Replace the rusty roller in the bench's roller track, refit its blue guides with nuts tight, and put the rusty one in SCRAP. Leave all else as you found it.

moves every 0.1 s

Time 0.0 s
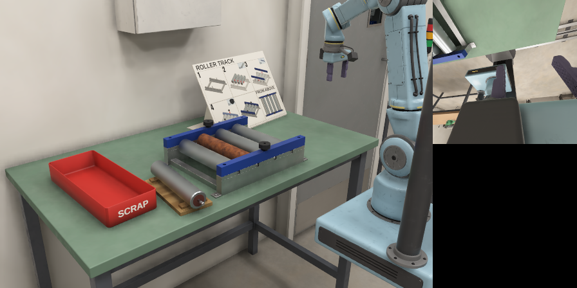C522 R599586608499600500576501565072e619512531

hold
B500505500
B500518500
B500533500
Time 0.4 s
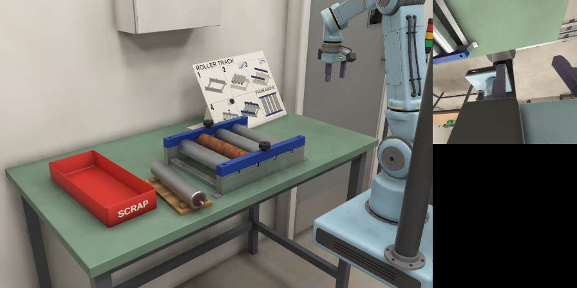C522 R596586605499600500576501565072e617512529

B500544500
B500546500
B500540500
B500525500
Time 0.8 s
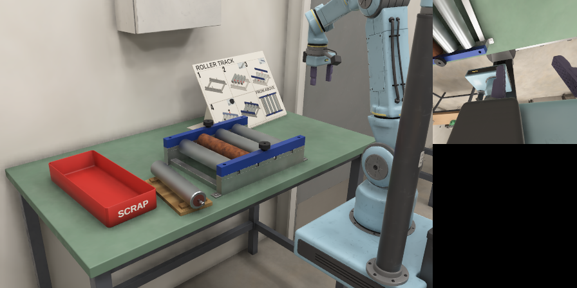C522 R581586593499600500576501565072e602512517

hold
hold
hold
hold
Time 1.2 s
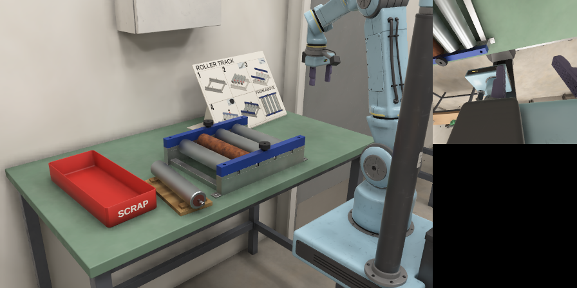C522 R581586593499600500576501565072e601512516

hold
hold
R498496497500505500484
R494492494500511500500
R489491488500522500500
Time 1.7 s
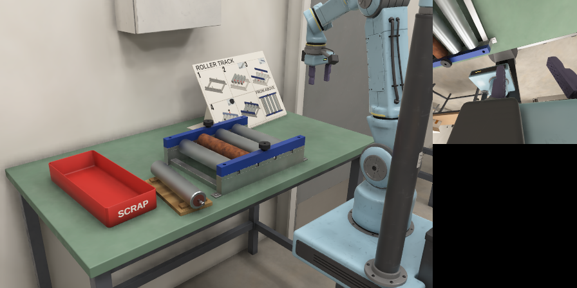C522 R580584592499600500581501559059e601511515

R483494483500532500500
R481496480500537500500
R480498479500539500500
R480500479500539500500
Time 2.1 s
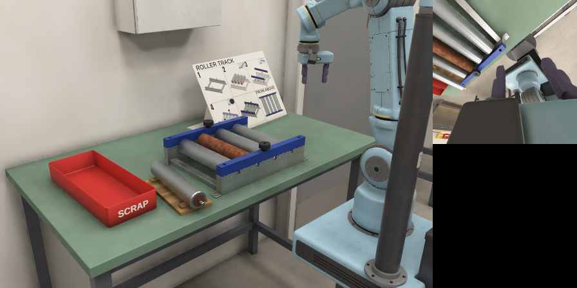C522 R572582583499600500600501510056e602510509

R480500479500540500500
R480500479500540500500
R480500479500539500500
R480500479500540500500
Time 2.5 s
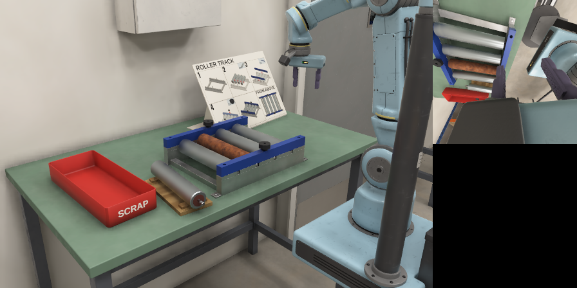C522 R563582574500600500588500452056e604510505

R480500479500540500500
R480500479500540501500
R481500479500540501500
R480500479500540501500
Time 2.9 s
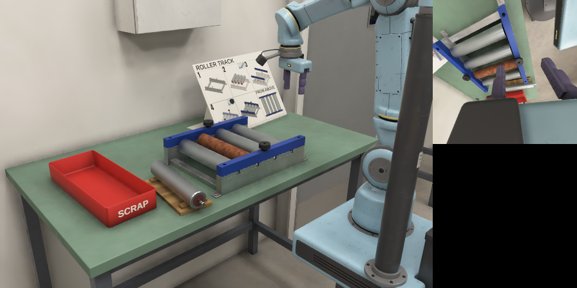C522 R555582565500600500544500410056e605509502

R480503480500539500500
R480506480500538500500
R481509480500538501500
R482524480500537501500
